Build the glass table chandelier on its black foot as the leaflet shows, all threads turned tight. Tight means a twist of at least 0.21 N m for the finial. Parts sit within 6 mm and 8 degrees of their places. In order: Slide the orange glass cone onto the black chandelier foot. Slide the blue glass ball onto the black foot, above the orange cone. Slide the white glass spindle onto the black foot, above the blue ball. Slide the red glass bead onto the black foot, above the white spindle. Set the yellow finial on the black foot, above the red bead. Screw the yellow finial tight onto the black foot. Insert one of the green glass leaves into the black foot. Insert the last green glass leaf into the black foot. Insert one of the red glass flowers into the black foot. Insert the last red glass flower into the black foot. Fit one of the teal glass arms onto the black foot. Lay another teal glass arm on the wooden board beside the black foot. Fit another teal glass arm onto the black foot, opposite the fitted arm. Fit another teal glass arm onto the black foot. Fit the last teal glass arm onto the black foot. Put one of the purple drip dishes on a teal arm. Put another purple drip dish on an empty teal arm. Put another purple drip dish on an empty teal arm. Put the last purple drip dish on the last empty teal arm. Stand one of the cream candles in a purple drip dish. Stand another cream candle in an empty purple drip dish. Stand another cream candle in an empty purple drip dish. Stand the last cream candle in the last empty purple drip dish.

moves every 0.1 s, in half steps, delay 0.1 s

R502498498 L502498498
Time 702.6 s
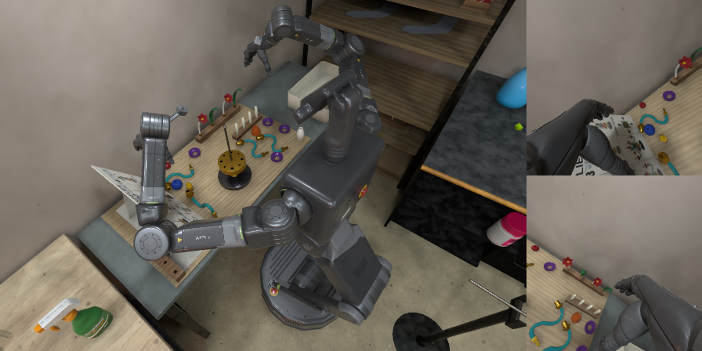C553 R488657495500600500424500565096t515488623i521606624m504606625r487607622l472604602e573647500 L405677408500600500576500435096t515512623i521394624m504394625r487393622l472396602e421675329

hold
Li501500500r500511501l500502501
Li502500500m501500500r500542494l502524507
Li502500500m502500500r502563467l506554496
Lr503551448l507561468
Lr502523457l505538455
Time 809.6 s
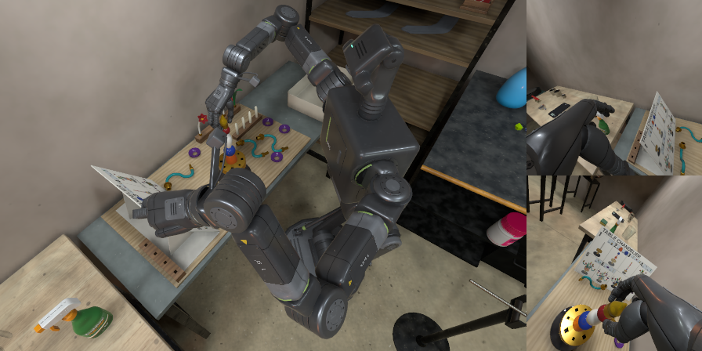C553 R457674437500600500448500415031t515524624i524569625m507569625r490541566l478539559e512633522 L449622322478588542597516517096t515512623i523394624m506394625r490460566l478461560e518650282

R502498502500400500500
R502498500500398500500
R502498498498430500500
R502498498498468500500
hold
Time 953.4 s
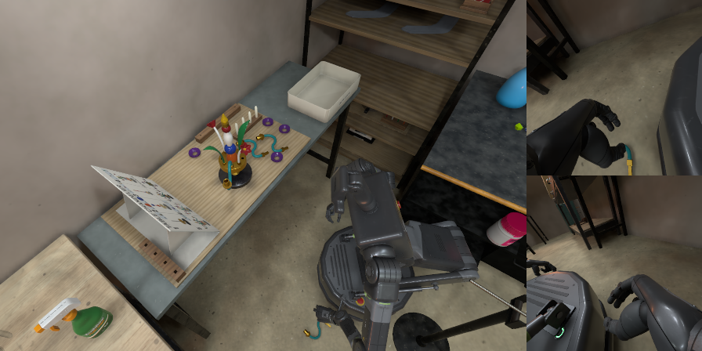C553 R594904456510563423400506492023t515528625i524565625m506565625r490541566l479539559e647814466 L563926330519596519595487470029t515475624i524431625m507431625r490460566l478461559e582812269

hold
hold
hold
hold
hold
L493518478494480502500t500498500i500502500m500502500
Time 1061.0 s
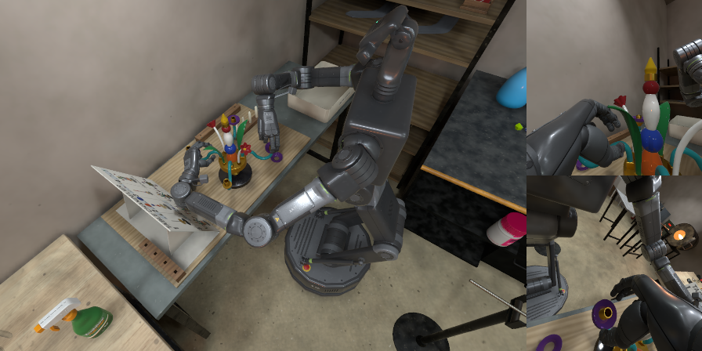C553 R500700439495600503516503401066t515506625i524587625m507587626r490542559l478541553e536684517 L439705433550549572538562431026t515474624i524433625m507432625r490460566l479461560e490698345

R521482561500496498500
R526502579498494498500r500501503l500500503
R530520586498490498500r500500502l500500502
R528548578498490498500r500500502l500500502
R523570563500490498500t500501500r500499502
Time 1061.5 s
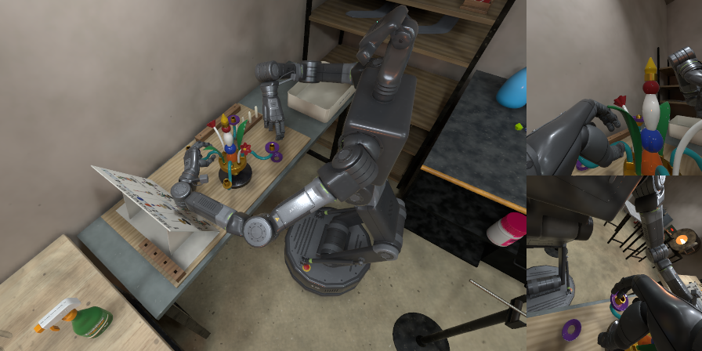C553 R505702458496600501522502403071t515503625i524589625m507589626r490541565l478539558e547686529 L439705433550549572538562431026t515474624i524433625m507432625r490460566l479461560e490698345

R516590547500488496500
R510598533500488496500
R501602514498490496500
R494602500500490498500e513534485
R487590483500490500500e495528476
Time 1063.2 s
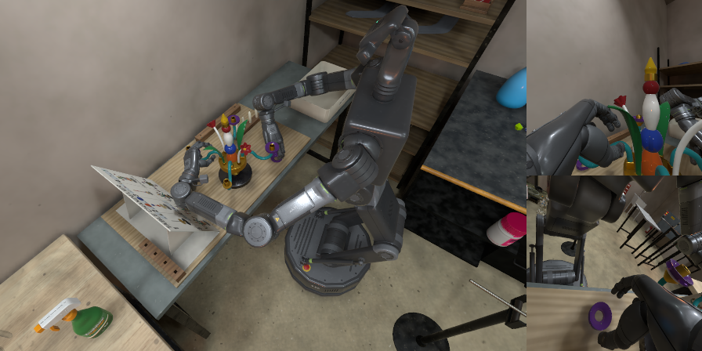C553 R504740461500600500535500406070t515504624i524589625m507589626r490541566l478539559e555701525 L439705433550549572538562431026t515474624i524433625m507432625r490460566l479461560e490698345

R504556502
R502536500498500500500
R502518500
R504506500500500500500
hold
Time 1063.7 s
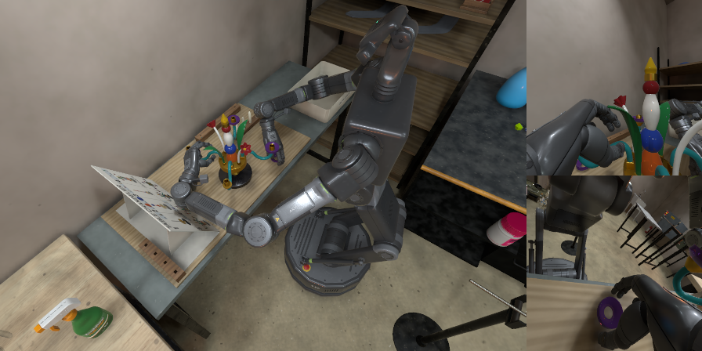C553 R504749461500600499535499406070t515504624i524589625m507589626r490541566l478539559e557704524 L439705433550549572538562431026t515474624i524433625m507432625r490460566l479461560e490698345

hold
hold
Rt500504500i500495500m500495500
hold
Rt500504500i500495500m500495500
Rt500504500i500495500m500495500
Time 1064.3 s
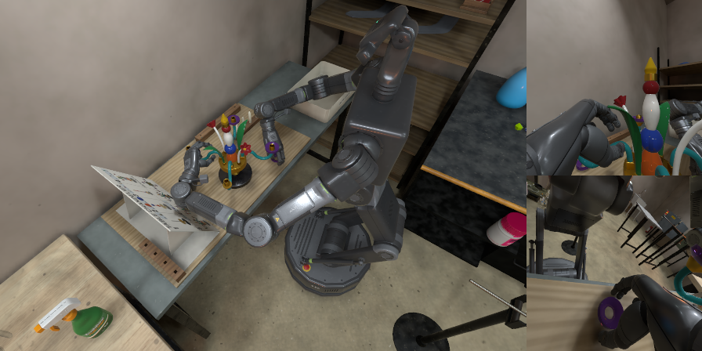C553 R504749461500600500535500406063t515507625i524585625m507585626r490541566l478539559e557704524 L439705433550549572538562431026t515474624i524433625m507432625r490460566l479461560e490698345

Rt500504500i500495500m500495500
Rt500504500i500495500m500495500
Rt500504500i500495500m500495500
Rt500504500i500495500m500494500
Rt500499500i500495500m500499500
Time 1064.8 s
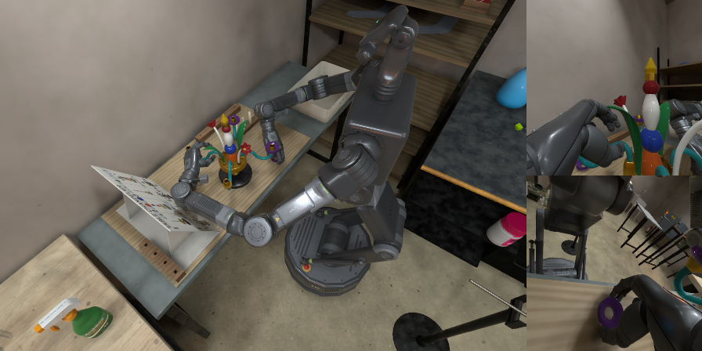C553 R504749461500600500535500406051t515512625i524577625m507578626r490541566l478539559e557704524 L439705433550549572538562431026t515474624i524433625m507432625r490460566l479461560e490698345

Rt500503500i500499500m500498499
Rt500509500i499499500m500497499r500500498l500500499
Rt501514498i499497499m500495498r500500497l501500497
Rt501513499
Rt501513498i500493499m499493498r500500497
Rt500512499r500500497l500500498
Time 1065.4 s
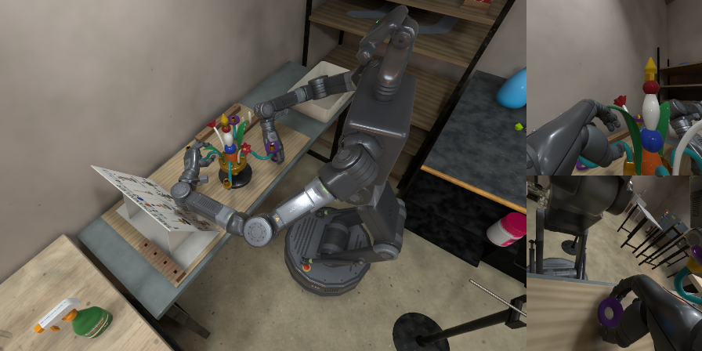C553 R504749461500600500535500406049t515514624i524577625m506578625r490540562l479539556e557704524 L439705433550549572538562431026t515474624i524433625m507432625r490460566l479461560e490698345

Rm500492499l500500498
Rr500500497l500501498
hold
Rm500493499r500501497l500501498
R502488500 L489488513506498504500
R502470502 L464470536515494511500
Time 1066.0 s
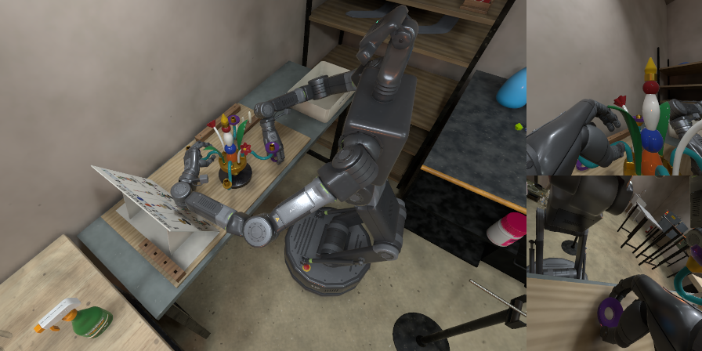C553 R504748461500600500535500406049t515513625i524576625m507577626r490541558l479541553e557704524 L438705433549549573538563432026t515474624i524433625m507432625r490460566l479461560e489698346

R495454512500502500500i499495499r499501499l500501498 L452450548523490515500
R489448527500506500500 L460436538523488517500
R482442545500512498500 L481424513519484519500e498496496
R477434561500520498500r500501499 L505412488519482523500e516510463
R471426567500524498500 L526414469515484521500e527520451
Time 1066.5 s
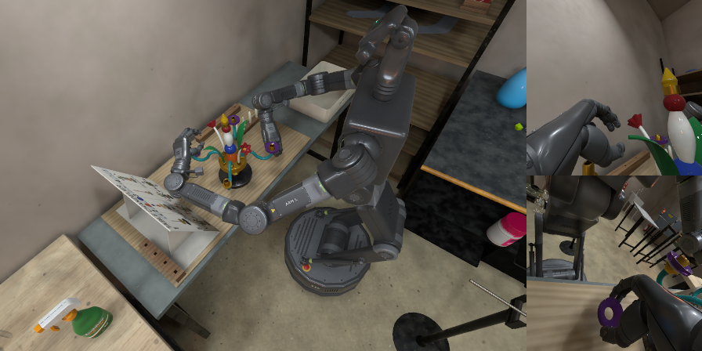C553 R500735470501600500527499404049t515513625i524576625m507577626r490542556l478542551e556698529 L430688440532540586533580450026t515474624i524433625m507432625r490460566l479461560e487697352

R468424572500524498500 L542428460509490512500
R466426574500524498500 L554456459
R468428574500524498500 L568488459502498500500
R468428572500524498500 L580516464
R468426572502524498500 L586538468
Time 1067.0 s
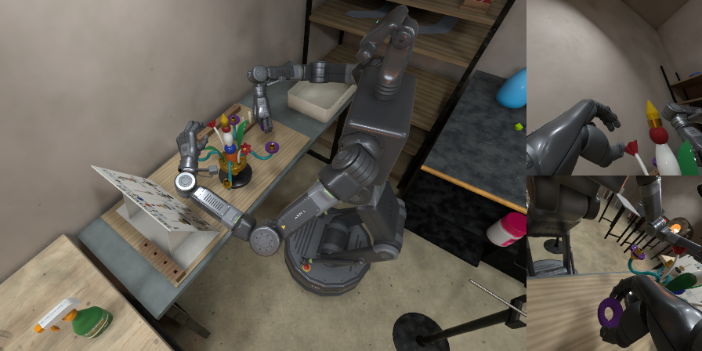C553 R492718487503600499507499400049t515513625i524576625m507577626r490543556l478542551e556687535 L442679431525539589531584455026t515474624i524433625m507432625r490460566l479461560e499703335

R468426574502524498500 L582550472e566540459
R466426574500524498500 L569552478e563540473
R466426574500524498500 L549538486e545526484
R466426574500524498500 L524518495
R468428574500524500500
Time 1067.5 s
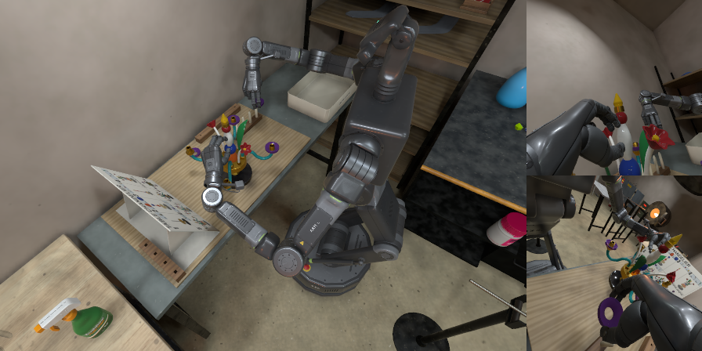C553 R482697508505600498483499401049t515513625i524576625m507577626r490543556l478542551e552675537 L459690425525538589531584455026t515474624i524433625m507432625r490460566l479461560e512710328

R468426574500524500500 L502498500
R470430569500522498500
R475436561500520498500
R482454543502514500500
R493476522
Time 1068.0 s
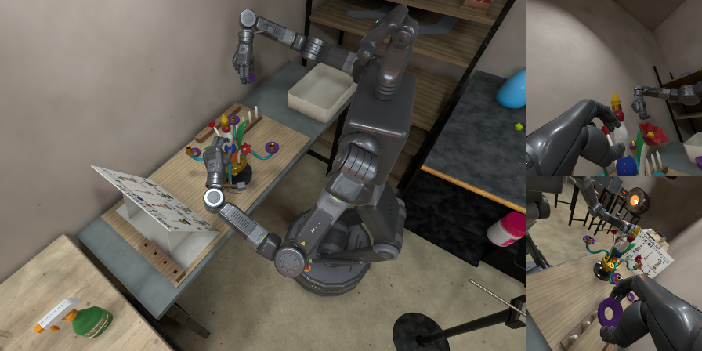C553 R475681524505600497465499406049t515513625i524576625m507577626r490543556l478542551e547662536 L459690425526538589531584455026t515474624i524433625m507432625r490460566l479461560e512710328

hold
R502498498500500500500
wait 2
R504498500
hold
B501501505
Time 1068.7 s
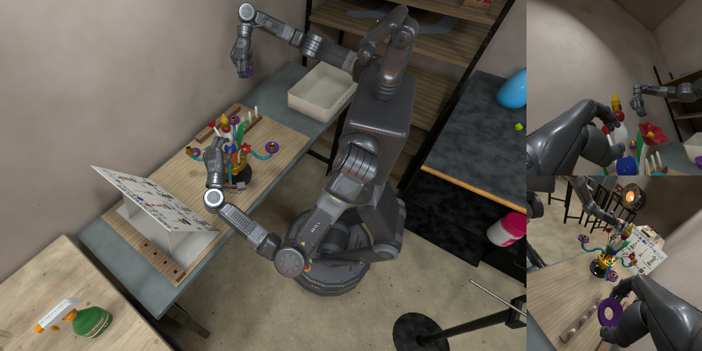C553 R475680525505600497465499406049t515513625i524576625m507577626r490543556l478542551e546661536 L459690425526538589531584455026t515474624i524433625m507432625r490460566l479461560e512710328

B502505518
B503511536
B504516551
B505519561
B506519561
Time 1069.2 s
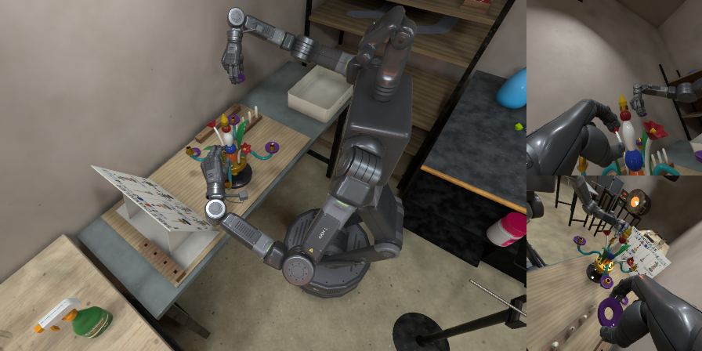C553 R460681508506600497476498403049t515513625i524576625m507577626r490543556l478542551e526661525 L456690407515538591536584459026t515474624i524433625m507432625r490460566l479461560e522710314

B505516554
B503512540
B502506522
B501503511
B503505519
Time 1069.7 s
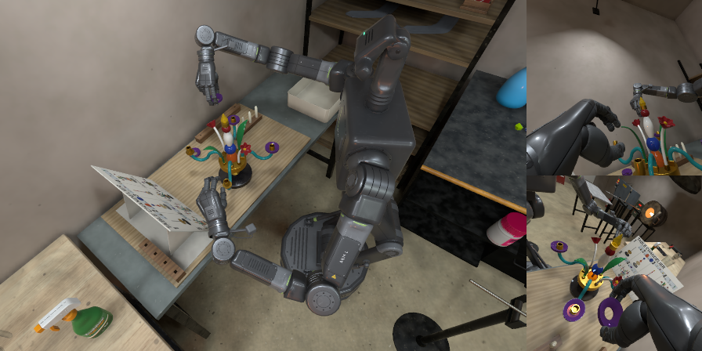C553 R444680482506600499491499400049t515513625i524576625m507577626r490543556l478542551e510661513 L455690382501538592542584465026t515474624i524433625m507432625r490460566l479461560e533710303

B506510537
B509514553
B510517560
B510517561
B509515553
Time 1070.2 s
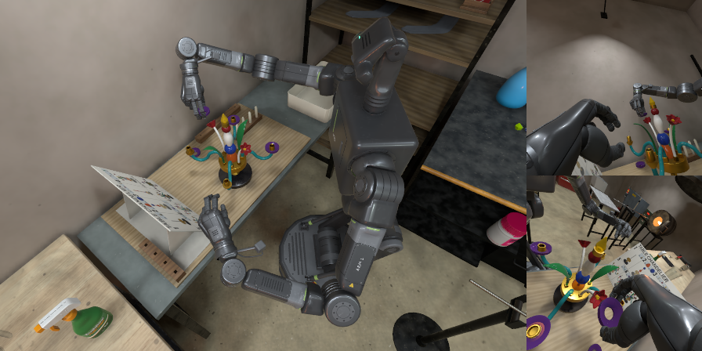C553 R429681454506600499508499400049t515513625i524576625m507577626r490543556l478542551e487661492 L456690357486538591547584472026t515474624i524433625m507432625r490460566l479461560e548710290

R508496506 B506510538
B503505520
hold
hold
hold
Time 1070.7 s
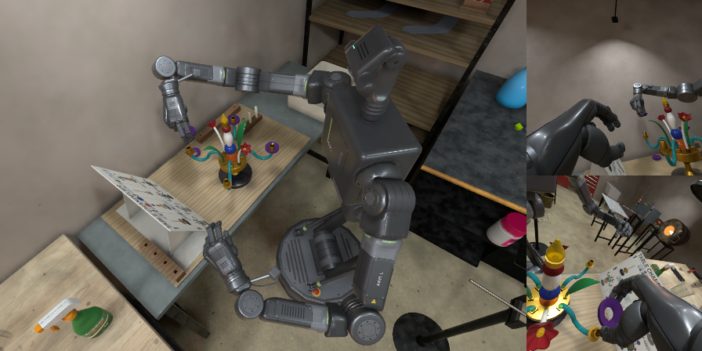C553 R423680438506600500517499401049t515513625i524576625m507577626r490543556l478542551e479661484 L460690343477538590550584477026t515474624i524433625m507432625r490460566l479461560e555710286

hold
hold
hold
hold
hold
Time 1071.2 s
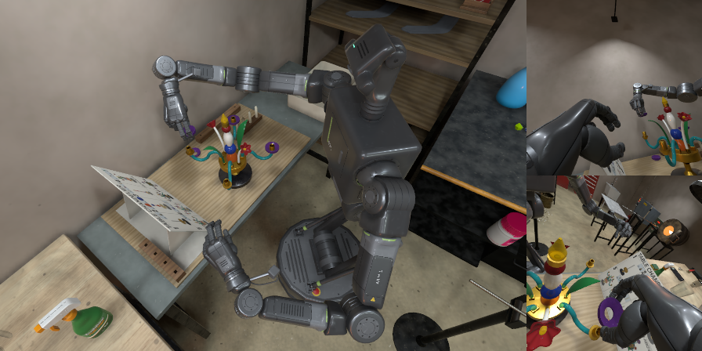C553 R423680437506600500517499401049t515513625i524576625m507577626r490543556l478542551e479661483 L460690343477538590550584477026t515474624i524433625m507432625r490460566l479461560e555710286

R490526507
R475556511
R469570510
R472564509500502502500
R484554507
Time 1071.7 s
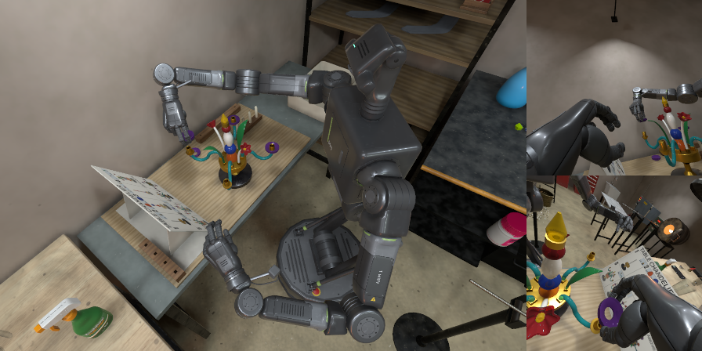C553 R417693439506600500517499401049t515513625i524576625m507577626r490543556l478542551e478664480 L460690343477538590550584477026t515474624i524433625m507432625r490460566l479461560e555710286

R494540506
R500518502
R502504500
hold
hold
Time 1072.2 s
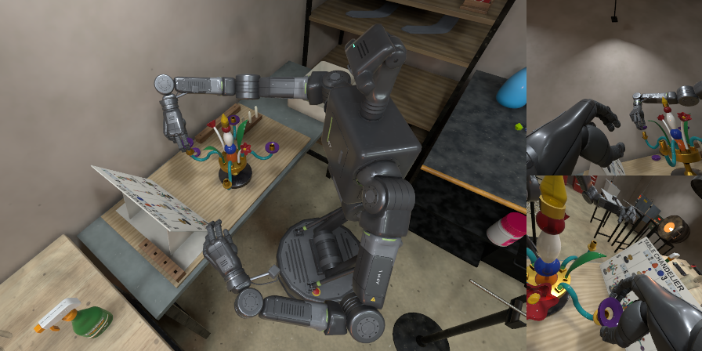C553 R416699440506600500516499401049t515513625i524576625m507577626r490543556l478542551e478666479 L460690343477538590550584477026t515474624i524433625m507432625r490460566l479461560e555710286

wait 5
R504498500
hold
hold
hold
R504504500500500502500
R506512502500500504500
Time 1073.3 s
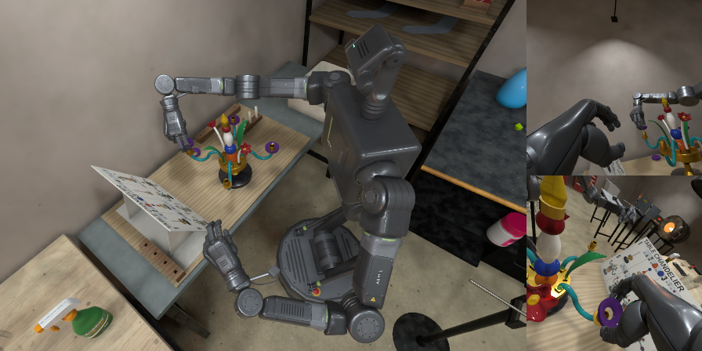C553 R416699439505600500516499401049t515513625i524576625m507577626r490543556l478542551e479667480 L460690343477538590550584477026t515474624i524433625m507432625r490460566l479461560e555710286

R506512502
R504506502500500502500
R502502500
R502502500
R502504500
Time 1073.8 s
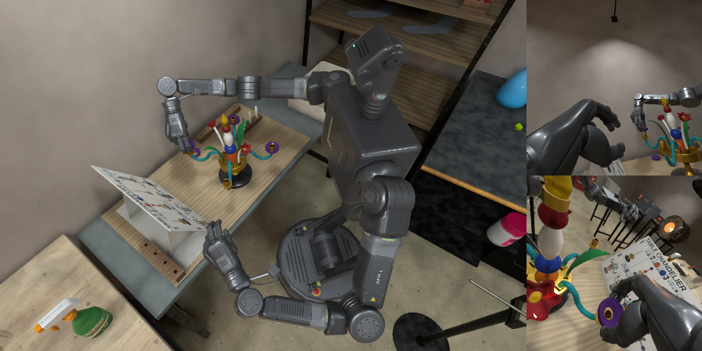C553 R416701440503600500516499401049t515513625i524576625m507577626r490543556l478542551e480669481 L460690343477538590550584477026t515474624i524433625m507432625r490460566l479461560e555710286

R502506500
R502510502
R504512502
R504514502
R504516500
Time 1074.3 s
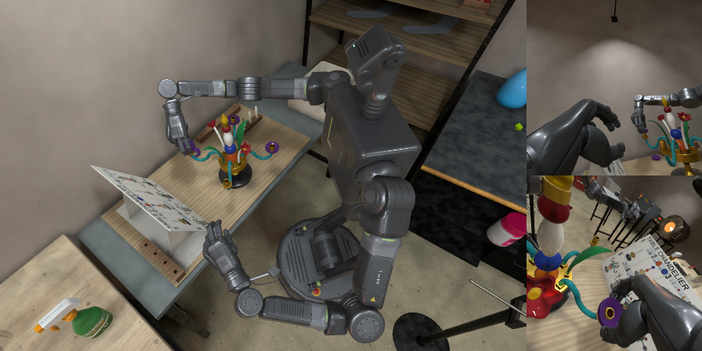C553 R416705440503600500516499401049t515513625i524576625m507577626r490543556l478542551e480671481 L460690343477538590550584477026t515474624i524433625m507432625r490460566l479461560e555710286

R504516500
R504514500
hold
hold
hold
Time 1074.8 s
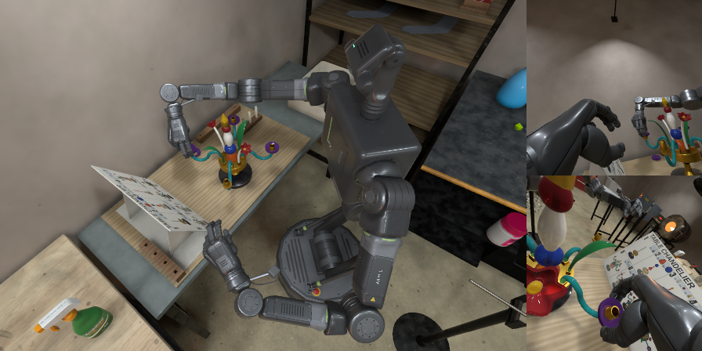C553 R417708440503600500516499401049t515513624i524576625m507577626r490543556l478542551e480672482 L460690343477538590550584477026t515474624i524433625m507432625r490460566l479461560e555710286

Rt500506499i500498500m500496499
Rt501500500i500500501m500499500
R504496502t500499500i500501500m500501500
R502492502t500499500i500502500m500502500
R502478500t500499500i500503499m500503500
R500458500t500498500i500503500m500503500
R500440504500504500500t500493500i500509500m500509500r500500503l500499503
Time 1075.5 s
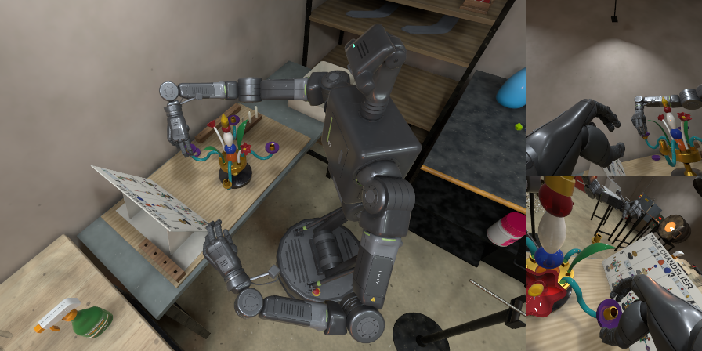C553 R417704440503600500516499401055t515510624i524579625m507580626r490543556l478542551e480671481 L460690343477538590550584477026t515474624i524433625m507432625r490460566l479461560e555710286

R497434512500508500500i500510501m500510500r500499504
R499454528500516500500i500508500m500507499r500498507l501498506e505476524
R500482548500524502500l500499503
R500514574500534502500r500501503
R501536590500544502500r500500502l500500502
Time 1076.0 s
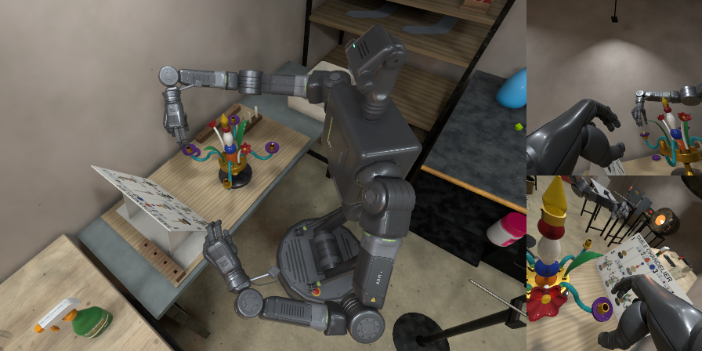C553 R416696449502600500499500400071t515504624i524590625m507590625r490541563l478540556e483668490 L460690343477538590550584477026t515474624i524433625m507432625r490460566l479461560e555710286

R499556594502550502500r500500502
R496568586502552502500
R491584568500552502500r500499501l501500502
R483594549500550502500r500499501
R478602533502550502500
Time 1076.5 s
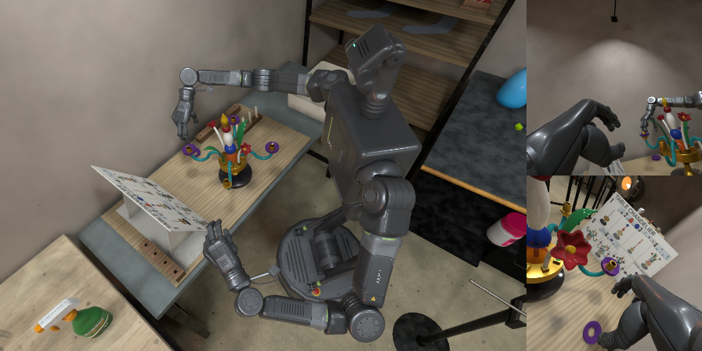C553 R413716469501600499455500411071t515504624i524590625m507590625r490540566l479540559e495679505 L460690344477538590550584477026t515474624i524433625m507432625r490460566l479461560e555710287

R475602523502546502500e522536507
R477596513502530502500
R480580507
R488548499
hold
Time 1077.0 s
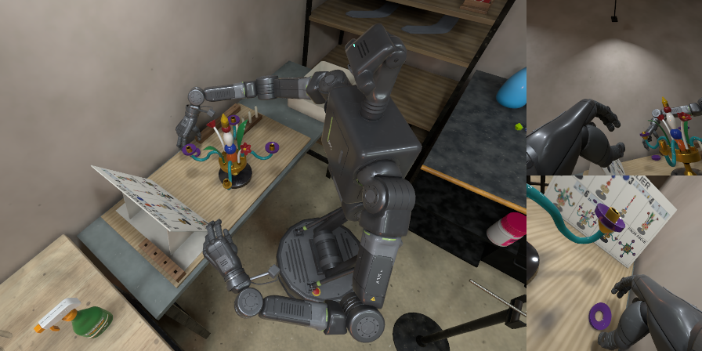C553 R407738472501600500436500423071t515504624i524590625m507590625r490540566l479540559e497687502 L459690344477538590550584477026t515474624i524433625m507432625r490460566l479461560e555710286

R502498500
hold
hold
hold
hold
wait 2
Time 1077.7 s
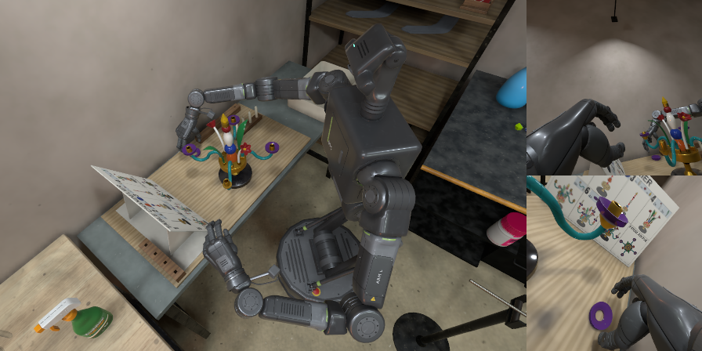C553 R407738472500600500436500423071t515504624i524590625m507590625r490540566l479540559e497687502 L460690343477538590550584477026t515474624i524433625m507432625r490460566l479461560e555710286

R500496498
hold
hold
hold
R504528500
R504556500
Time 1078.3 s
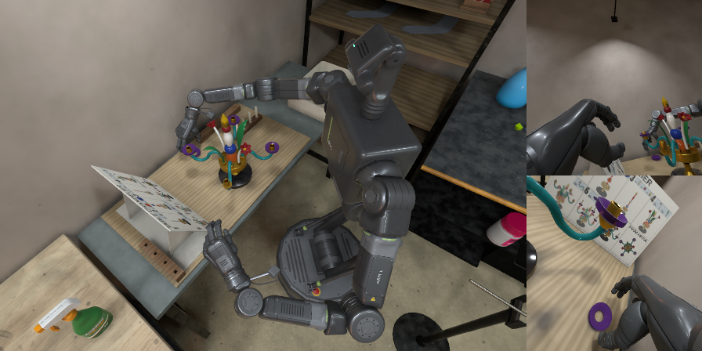C553 R407739472500600500436500423071t515504624i524590625m507590625r490540566l479540559e496687501 L460690343477538590550584477026t515474624i524433625m507432625r490460566l479461560e555710286

R504560500
R502538500
R502518500
hold
hold
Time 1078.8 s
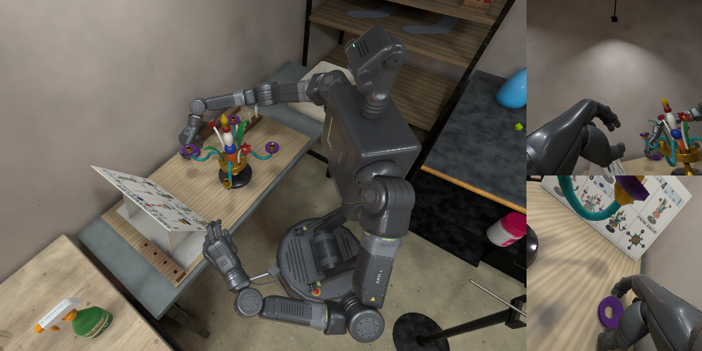C553 R407749472500600500436500423071t515504624i524590625m507590625r490540566l479540559e496691499 L460690344477538590550584477026t515474624i524433625m507432625r490460566l479461560e555710286

hold
Rt500505500i500495500m500495500
hold
Rt500505500i500495500m500495500
Rt500504500i500495500m500495500
Rt500504500i500495500m500495500
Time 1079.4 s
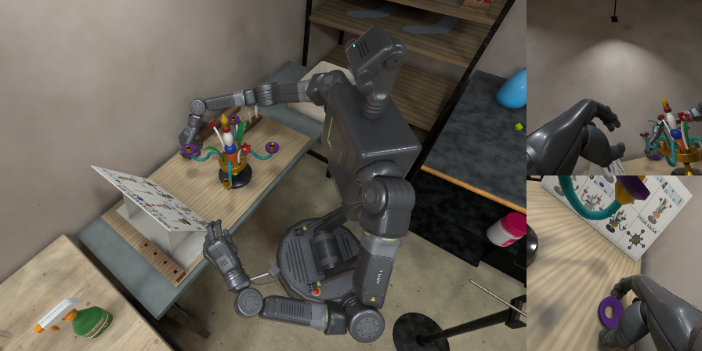C553 R407749472500600500436500423059t515509624i524583625m507583625r490540566l479540559e496691499 L460690343477538590550584477026t515474624i524433625m507432625r490460566l479461560e555710286

Rt500504500i500495500m500495500
Rt500504500i500495500m500495500
Rt500504500i500495500m500495500
Rt500499500i500495500m500501500
Rt500503500i500499500m500499500
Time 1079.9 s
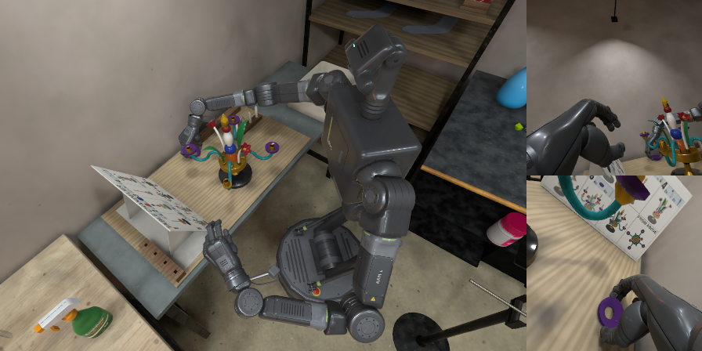C553 R407749472500600500436500423051t515512625i524577625m507578625r490540566l479540559e496691499 L460690343477538590550584477026t515474624i524433625m507432625r490460566l479461560e555710286

Rt501508499i499498499m500497499r500500498l500500499
Rt501514499i499497500m500495499r500500497l500500497
Rt501512499i499495500
Rt501512499i500493500m500493499r500500497l501500497
Rr500500497
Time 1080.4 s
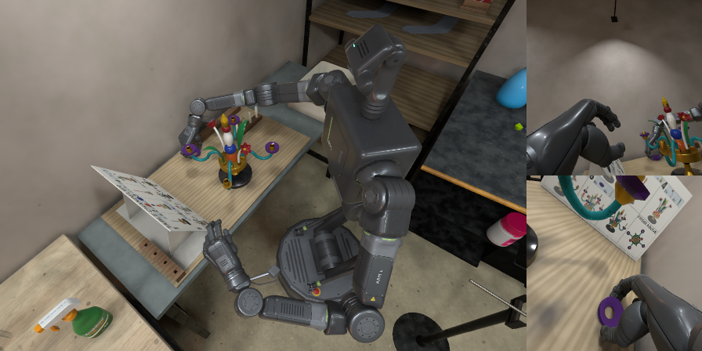C553 R407749472500600500436500423049t515514624i524577626m507578625r490540563l479540556e496691499 L460690344477538590550584477026t515474624i524433625m507432625r490460566l479461560e555710286

Rl501501498
Ri499494499r500500497l500500498
R502494500
R502474500r500501497l500500498
R502450498
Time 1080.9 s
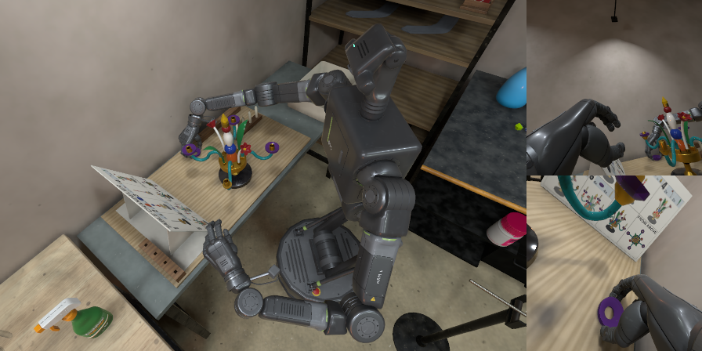C553 R407746472500600500436500423049t515514624i524577626m507578625r490540558l479540553e497690499 L460690344477538590550584477026t515474624i524433625m507432625r490460566l479461560e555710286

R500420492500502502500
R501402488t500512499r499501499l500501499
R501390486500504500500e493458520
R499386484500504498500e487452513
R499388482500504498500r500501499l500501499
